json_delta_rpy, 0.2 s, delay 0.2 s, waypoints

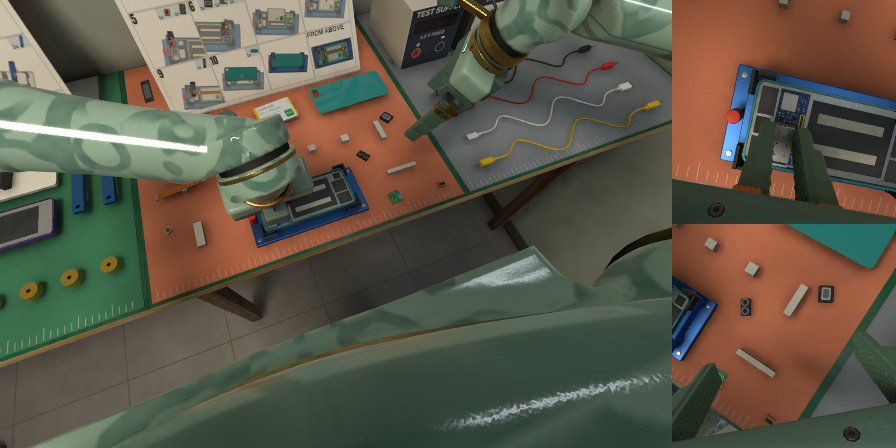R 448 -291 118, 31 29 -91, 70 -71 1, 110. L 398 -10 54, 30 0 -96, 0 -100 0, 16. Base. Camera 150 -21 480, 38 -15 -91, -36 -93 0

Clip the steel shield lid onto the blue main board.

{"right": {"position": {"x": 0.8, "y": 0.3, "z": -0.7}, "rotation": {"roll": 0.5, "pitch": 0.2, "yaw": 0.2}}, "left": {"position": {"x": -0.8, "y": -1.1, "z": -1.1}, "rotation": {"roll": -0.1, "pitch": 0.0, "yaw": -0.1}, "grip": 0.11}, "base": {"forward": -0.1, "left": -0.4, "turn_left": 0.0}}
